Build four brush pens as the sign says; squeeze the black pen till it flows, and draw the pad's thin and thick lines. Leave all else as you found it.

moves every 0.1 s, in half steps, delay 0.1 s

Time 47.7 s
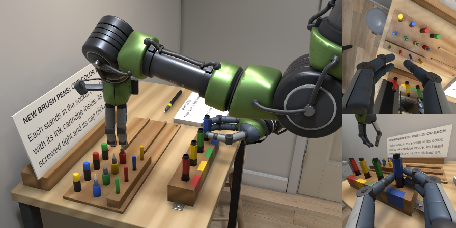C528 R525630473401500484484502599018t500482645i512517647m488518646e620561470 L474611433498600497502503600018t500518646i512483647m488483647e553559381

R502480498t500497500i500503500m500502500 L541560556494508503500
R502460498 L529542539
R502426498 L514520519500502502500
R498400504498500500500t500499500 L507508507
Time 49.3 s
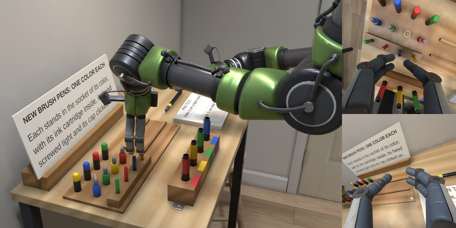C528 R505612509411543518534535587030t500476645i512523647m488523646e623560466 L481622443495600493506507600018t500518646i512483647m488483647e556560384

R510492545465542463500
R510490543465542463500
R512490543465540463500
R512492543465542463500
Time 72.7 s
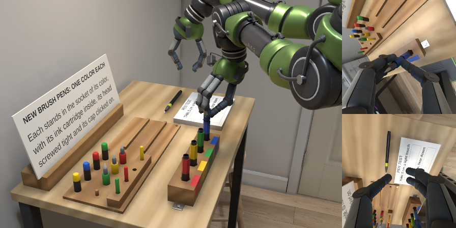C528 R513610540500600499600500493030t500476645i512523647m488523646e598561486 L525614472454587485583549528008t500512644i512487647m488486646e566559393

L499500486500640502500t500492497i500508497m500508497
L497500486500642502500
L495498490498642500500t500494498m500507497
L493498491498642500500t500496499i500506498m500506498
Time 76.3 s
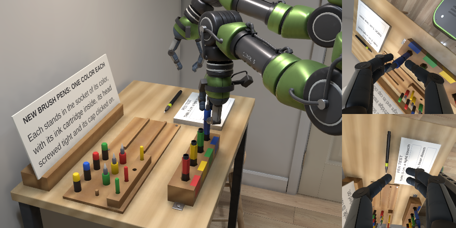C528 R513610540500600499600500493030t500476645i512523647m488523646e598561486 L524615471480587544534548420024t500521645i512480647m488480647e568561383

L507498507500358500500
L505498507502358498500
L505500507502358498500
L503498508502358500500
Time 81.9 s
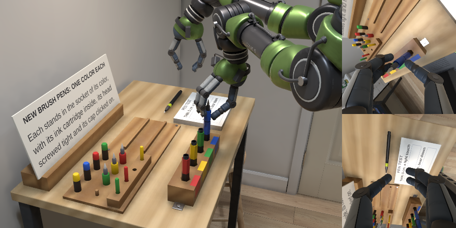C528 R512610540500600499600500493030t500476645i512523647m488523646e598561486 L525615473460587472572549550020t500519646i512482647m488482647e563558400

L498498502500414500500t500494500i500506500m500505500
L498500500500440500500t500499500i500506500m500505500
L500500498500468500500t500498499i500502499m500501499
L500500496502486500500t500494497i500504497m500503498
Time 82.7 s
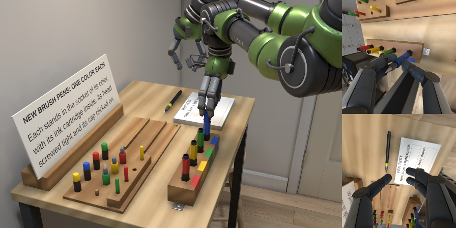C528 R513610540500600499600500493030t500476645i512523647m488523646e598561486 L524615473481588456535548580009t500513645i512487646m488487646e561556403

hold
hold
L500496496
hold
hold
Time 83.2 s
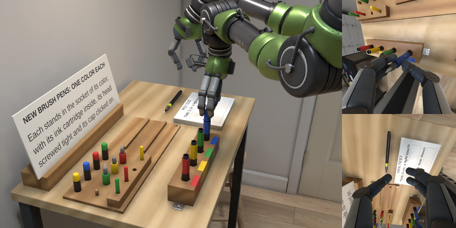C528 R513610540500600499600500493030t500476645i512523647m488523646e598561486 L524615473481588456536548580009t500513645i512487646m488487646e561556403

hold
L502500496498514502500
L504502496498532502500
L507502495498562502500
L507500493500586500500
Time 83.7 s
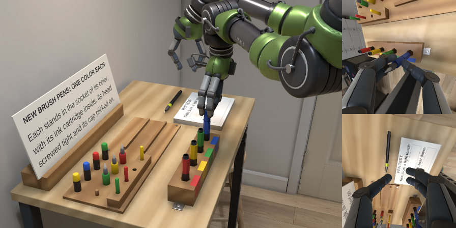C528 R513610540500600499600500493030t500476645i512523647m488523646e598561486 L524615473475587458545549575009t500513644i512487646m488487646e562557402

L507500489500612500500
L507500487500628500500
L505500484498638500500t500491497m500508497
L503500486498640500500
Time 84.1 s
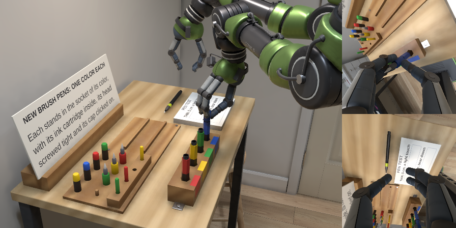C528 R513610540500600499600500493030t500476645i512523647m488523646e598561486 L525615472453587485583549528008t500513644i512487646m488487646e566560393

L499500486498642500500
L497500488500642500500
L495500490500642500500
L493500491498640500500
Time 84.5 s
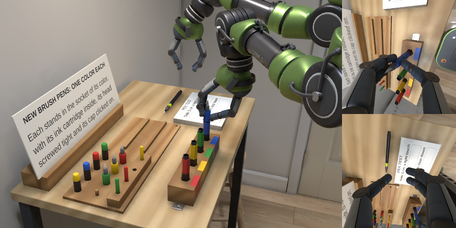C528 R513610540500600499600500493030t500476645i512523647m488523646e598561486 L525615471459587526574549453008t500513645i512487646m488487646e568561384

L493498491498640500500
L492498495498642500500
L492498497500642500500
L490500499500642500500
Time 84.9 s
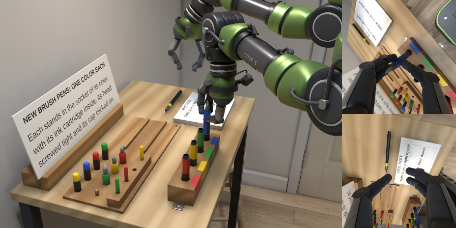C528 R513610540500600499600500493030t500476645i512523647m488523646e598561486 L523615471494588548510548413008t500513645i512487646m488487646e567561384

L492500501500642500500
L492498503500642500500
L493498505500642500500
L495498508500640500500
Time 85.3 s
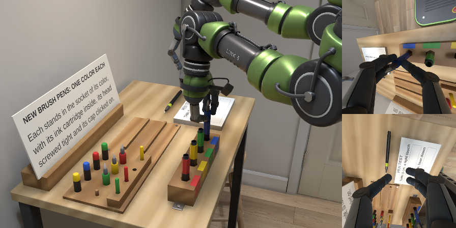C528 R512610540500600499600500493030t500476645i512523647m488523646e598561486 L522615471534587535439549437008t500513645i512487646m488487646e561559392

L497500508500630502500
L501500506500614502500t500494498i500507498m500506498
L502498502500586500500t500498499i500502499m500502499
L502498500500558500500t500501500i500499500m500499500
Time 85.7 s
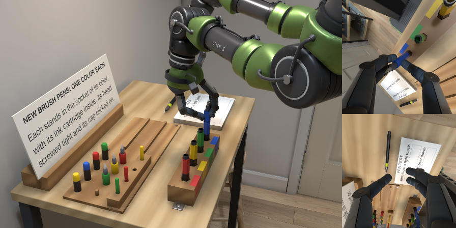C528 R512610540500600499600500493030t500476645i512523647m488523646e598561486 L522615472548588500412548498009t500513645i512487646m488487646e557557400

L502498498500518500500t500502500i500498500m500498500
L503498494502482500500t500503500i500497500m500497500
L503498490502442500500t500504500i500496500m500496500
L503498488502414500500t500505500i500495499m500494500
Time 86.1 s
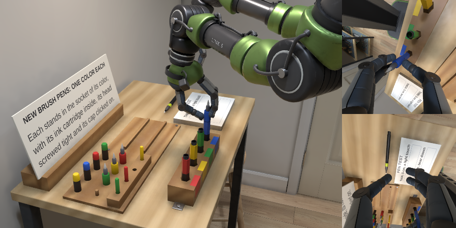C528 R513610540500600499600500493030t500476645i512523647m488523646e598561486 L522615472548588497413548505014t500516645i512484647m488484646e557557399

L503498488500388500500i500496499m500496500
L505498486500372500500i500498500m500498500
L507498487500362500500
L509500489500358500500t500501501
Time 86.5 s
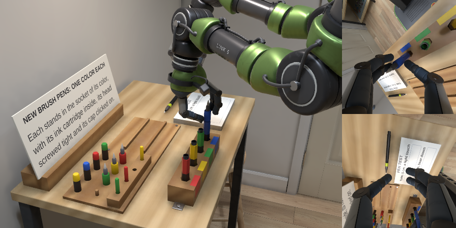C528 R513610540500600499600500493030t500476645i512523647m488523646e598561486 L523615471539588529430548447023t500520645i512480646m488480646e562560391

L511500493500358500500
L512500495500358500500
L512498497500360500500
L510498499500360500500
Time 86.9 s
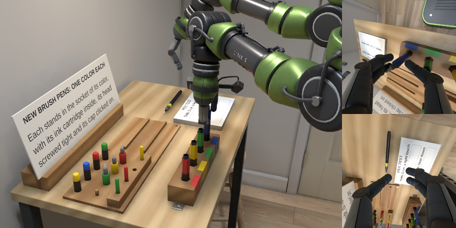C528 R513610540500600499600500493030t500476645i512523647m488523646e598561486 L524615471501588548497548413024t500521646i512480646m488480646e567561384

L510500501500358500500
L510500505500358500500
L509500507500358500500
L507498507500358500500
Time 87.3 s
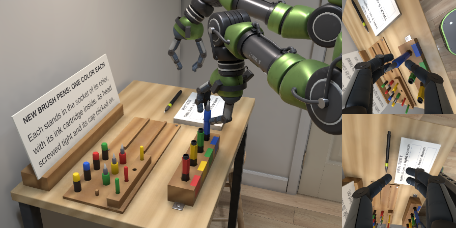C528 R513610540500600499600500493030t500476645i512523647m488523646e598561486 L525615471463587532566549442024t500521646i512480646m488480646e568561385

L505498509500358500500
L503498508502358500500
L499498508502358500500
L497500508502360500500t500495499i500504500m500503500
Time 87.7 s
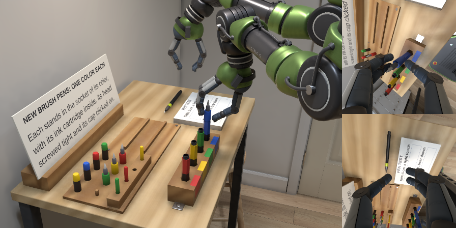C528 R513610540500600499600500493030t500476645i512523647m488523646e598561486 L525615472451587496587549505024t500521646i512480646m488480646e566560392

L497498506502372500500t500494499m500504500
L496498504502386500500t500495500i500505500
L496498502500414500500t500496500i500505500m500504500
L498498500500442500500t500496500i500505500m500504500
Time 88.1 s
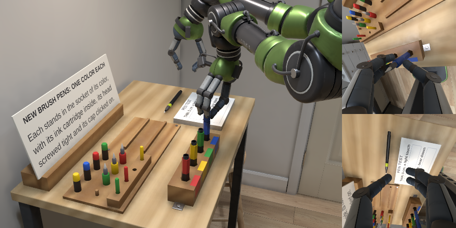C528 R513610540500600499600500493030t500476645i512523647m488523646e598561486 L524615473469587462556549567016t500516645i512484646m488483646e563557401

L502498498500482500500t500501500i500500499m500504500
L505500494502518500500t500497499i500502499m500501500
L507500493500558500500t500493497i500505498m500503498
L507500491500586500500t500489496i500507498m500505498
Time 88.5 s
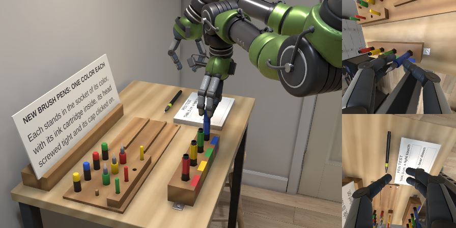C528 R513610540500600499600500493030t500476645i512523647m488523646e598561486 L524615473475587458545549575013t500515645i512485646m488485647e562557402

L507500489500612500500t500493497i500506498m500504498
L507500487500628500500t500494498m500505498
L505500484500638500500
L503500486500642500500
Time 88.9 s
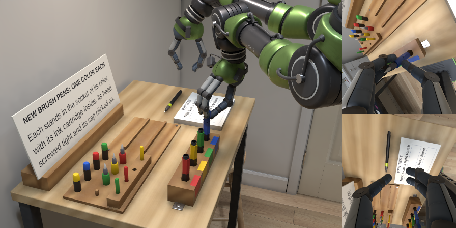C528 R513610540500600499600500493030t500476645i512523647m488523646e598561486 L525615472456587479579549537010t500513644i512486646m488485646e565559396

L499500486498642500500
L497500488498640500500
L495500490498640500500t500493498i500506498m500506498
L495500491500642500500t500492497i500507498m500507498
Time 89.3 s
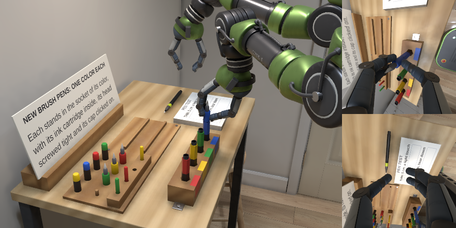C528 R513610540500600499600500493030t500476645i512523647m488523646e598561486 L525615471456587521578549462010t500513645i512487646m488485646e568561386

L493498493500642500500
L493498493498642500500t500493497m500506498
L490498497498642500500t500492497i500507497m500507497
L490500499498642500500
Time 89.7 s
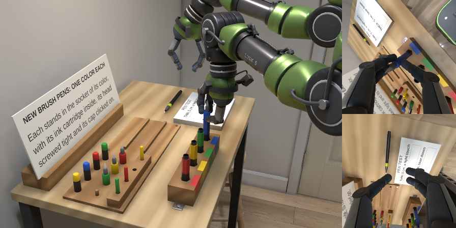C528 R513610540500600499600500493030t500476645i512523647m488523646e598561486 L524615471494588548510548413009t500513644i512487646m488486646e567561384

L492500501500642500500i500508497
L492498503500642500500
L493498505500642500500
L495498508500640500500
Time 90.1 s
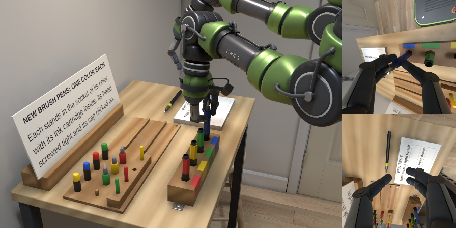C528 R512610540500600499600500493030t500476645i512523647m488523646e598561486 L522616471534588534439548437009t500513644i512487646m488486646e561559392

L497498508500630500500
L501498506500614500500t500494498i500506498m500505499
L502498504502586500500t500498499i500502499m500502499
L502498502502560500500t500501500i500499500m500499500
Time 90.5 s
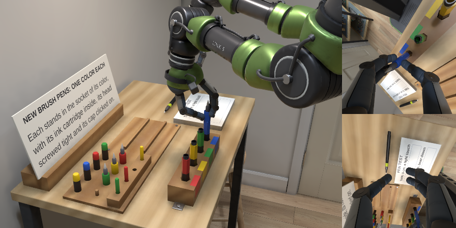C528 R512610540500600499600500493030t500476645i512523647m488523646e598561486 L522615472548587500413548498009t500513645i512487646m488486646e556557400

L502500498502532500500t500502500i500498500m500498500
L502500496500514500500t500503500i500497500m500497500
Lt500504500i500496500m500496500
Lm500496500
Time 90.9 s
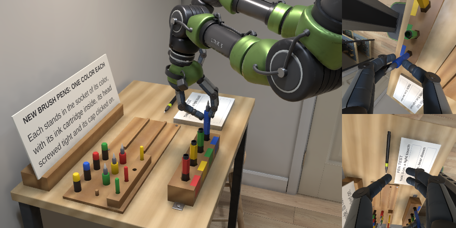C528 R513610540500600499600500493030t500476645i512523647m488523646e598561486 L522616472547588491414548516014t500515645i512485647m488484646e556556401

Lt500503500i500497500m500498500
Lt500502500
L502498498500498500500t500502501
L502496498502486500500i500499500
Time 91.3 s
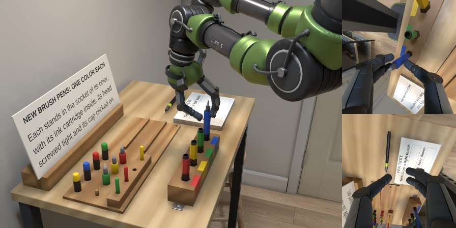C528 R513610540500600499600500493030t500476645i512523647m488523646e598561486 L522616472548587490414549516021t500520645i512481647m488481646e556556401

L500494496502468500500
L501496492502440500500t500501500
L501496490502414500500
L505498486500390500500m500499501
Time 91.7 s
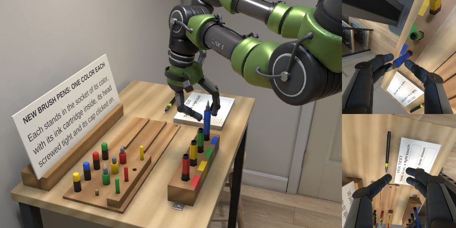C528 R513610540500600499600500493030t500476645i512523647m488523646e598561486 L522615472548587503413548494023t500521646i512480647m488481646e557557399

L507498487500372500500
L509500489500364500500
L509500491500360500500
L509500493500360500500
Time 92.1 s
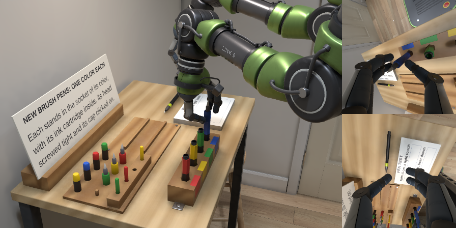C528 R513610540500600499600500493030t500476645i512523647m488523646e598561486 L523615471531587537443548434024t500521645i512480647m488480647e562560390

L510498495500360498500
L510498497500360498500
L512498499500360500500
L512500501500360500500
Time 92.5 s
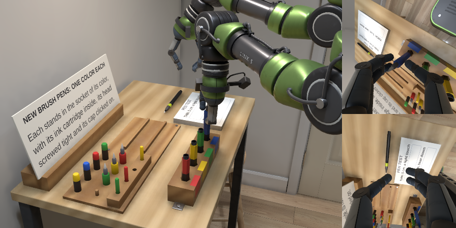C528 R513610540500600499600500493030t500476645i512523647m488523646e598561486 L524615471486587547524549416024t500521645i512480647m488480647e568561383

L510500503500360498500
L508498505497362494500
L505498507493364483500
L501496508491366469500
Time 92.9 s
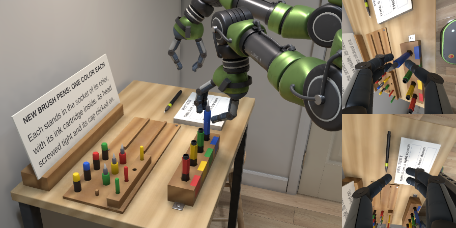C528 R513610540500600500600500493030t500476645i512523647m488523646e598561486 L525615472460588524576547455024t500521645i512480647m488480647e568561385

L495496508494368455500
L494494503503370448500
L492496499515372449500
L494496495524372454500
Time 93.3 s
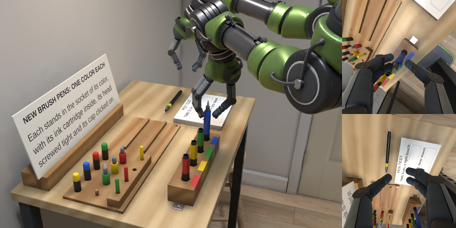C528 R512610540500600499600500493030t500476645i512523647m488523646e598561486 L524615473483598494590518539024t500521645i512480647m488480647e561559394

L495496493532372459500
L497498492535368471500
L499498494532368483500t500496500i500504500m500505500
L501498494521376494500t500495500i500505500m500506500
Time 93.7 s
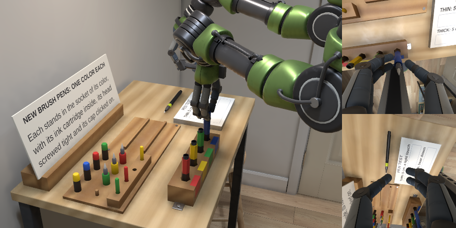C528 R513610540500600499600500493030t500476645i512523647m488523646e598561486 L524614473503600509533490594022t500520645i512481647m488481647e567561381

L502498498510390499500t500495500i500505500m500506500
L502500500504416502500t500495500i500505500m500506500
L502500500502442502500t500495500i500505500m500506500
L500500500502468502500t500495500i500505500m500506500
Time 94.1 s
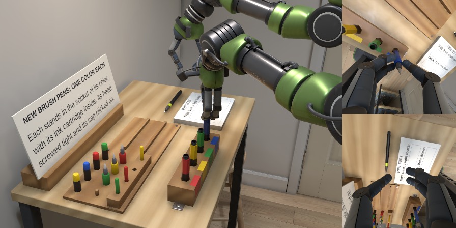C528 R513610540500600499600500493030t500476645i512523647m488523646e598561486 L523614473497599514477486596011t500515646i512486647m488487647e573562373

Lt500496499i500503499m500504499
Lt500489495i500509496m500509496
Lt500481490i500515493m500514493
Lt500480489i500516492m500515492
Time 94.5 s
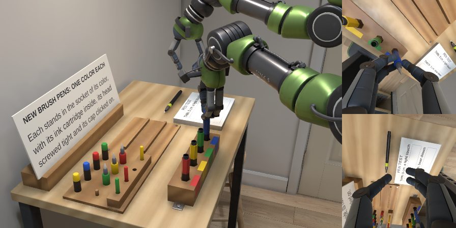C528 R512610540500600499600500493030t500476645i512523647m488523646e598561486 L523615473496599514471486595006t500512645i512488646m488490647e573562373

L502498498t500480490i500517493m500516493
Li500517493m500516493
L502498500
L502498502
hold
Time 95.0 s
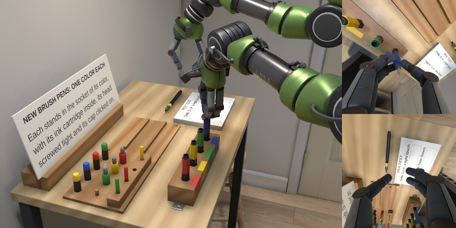C528 R513610540500600499600500493030t500476645i512523647m488523646e598561486 L523615473496599513471486595005t500512644i512488646m488490647e573562373

hold
hold
L502500496500514500500
L502500496500528500500
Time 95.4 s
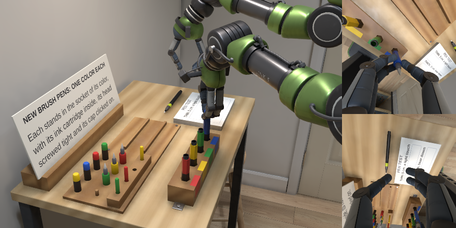C528 R513610540500600499600500493030t500476645i512523647m488523646e598561486 L523615473496599513472486595005t500512644i512488646m488490647e573562373

L500500496500538500500
L500500498502540500500
L500500498502540500500
L502498500502542500500
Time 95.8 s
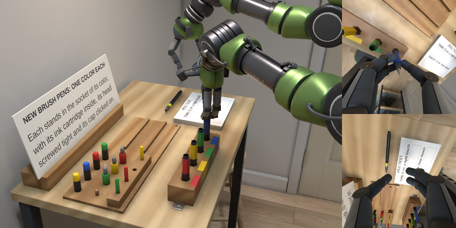C528 R513610540500600499600500493030t500476645i512523647m488523646e598561486 L523615473499599513491487599005t500512644i512488646m488490646e572562375

L502498500502542500500
L502498500502542500500
L502498498500542500500
L502498498500542500500
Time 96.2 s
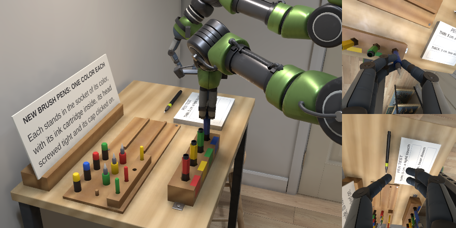C528 R512610540500600499600500493030t500476645i512523647m488523646e598561486 L524615473502599514520486597005t500512644i512488646m488490647e569562378

L502498498500542500500
L502498498502540500500
L502498498502540500500
L502500498500540500500
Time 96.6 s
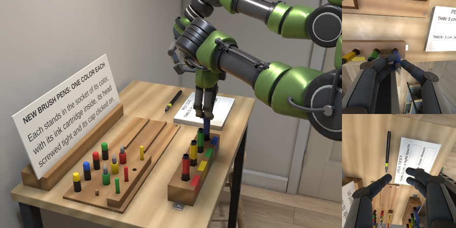C528 R512610540500600499600500493030t500476645i512523647m488523646e598561486 L524615473505599513544486589005t500512644i512488646m488490647e566561382

L500500498500542498500
L500498498500542498500
L500498498500542500500
L502498498500540500500
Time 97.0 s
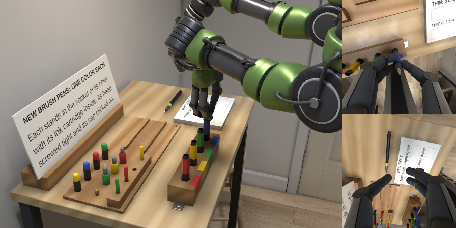C528 R513610540500600499600500493030t500476645i512523647m488523646e598561486 L524615472509599511566486574005t500512644i512488646m488490647e562560387

L502498498500540500500
L502498498500542498500
L502498498500542500500
L502498498500542500500
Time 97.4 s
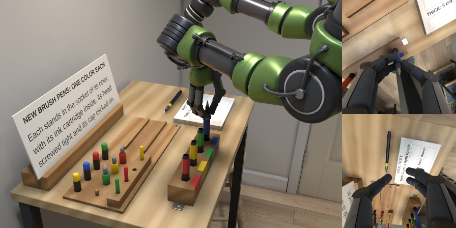C528 R513610540500600499600500493030t500476645i512523647m488523646e598561486 L524615472511599508583486555005t500512644i512488646m488490647e558559392

L502500498500540500500
L502500498500538498500
L502498498500526498500t500482491i500518492
L502498498
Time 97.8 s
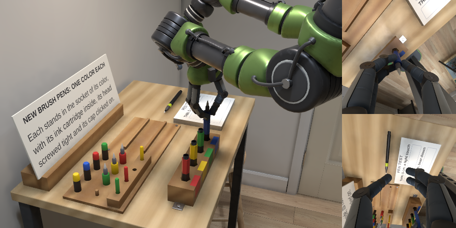C528 R513610540500600499600500493030t500476645i512523647m488523646e598561486 L524615472513599505594486533005t500512645i512488646m488490646e554557397

L502498498500504500500
hold
hold
Lt500486494i500514494m500512495
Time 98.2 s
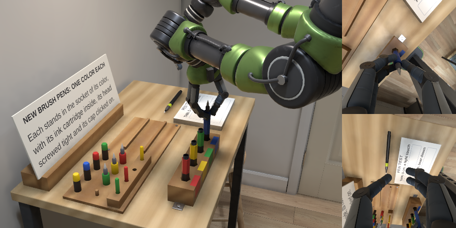C528 R513610540500600499600500493030t500476645i512523647m488523646e598561486 L524615472513599504595487530005t500512645i512488646m488491646e554557397

Lt500495498i500505498m500504498
Lt500501500i500499500m500499500
Lt500502500i500498500m500498500
Lt500503500i500497500m500497500
Lt500503500i500496500m500496500
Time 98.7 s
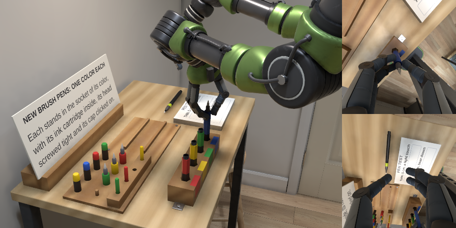C528 R513610540500600499600500493030t500476645i512523647m488523646e598561486 L524615472513599504595486530011t500515645i512485647m488488647e554557397

Lt500506500i500494500m500490500
Li500495500m500490500
Li500498500m500495500
hold
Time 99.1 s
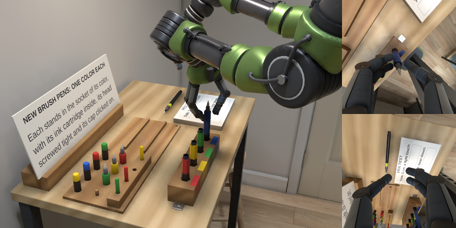C528 R513610540500600499600500493030t500476645i512523647m488523646e598561486 L524615472513599504595486530024t500521645i512480647m488480647e554557397

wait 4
L500500496
hold
hold
hold
L502498498500488500500
L500498500500472500500
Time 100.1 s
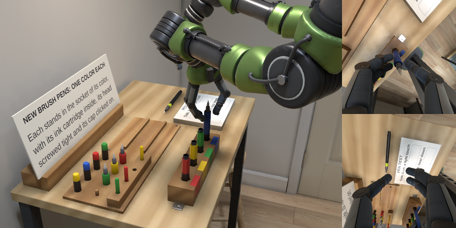C528 R513610540500600499600500493030t500476645i512523647m488523646e598561486 L524615472513599504594486531024t500521645i512480647m488480647e554557397

L500498498500446500500
L500498498500424500500
L502498496500404500500
L502498498502390500500
